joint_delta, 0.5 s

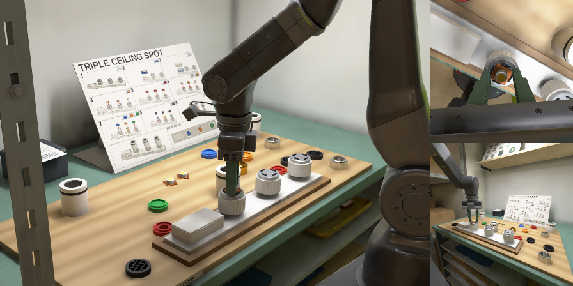R joints -25 22 110 0 48 -15, 405 88 106, 0 0 -100, 64 -77 0, 32. Torso joints 469. Base. Camera -293 792 574, 68 -64 -36, -68 -73 1

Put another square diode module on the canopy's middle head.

R523503442499554447500 B500500500
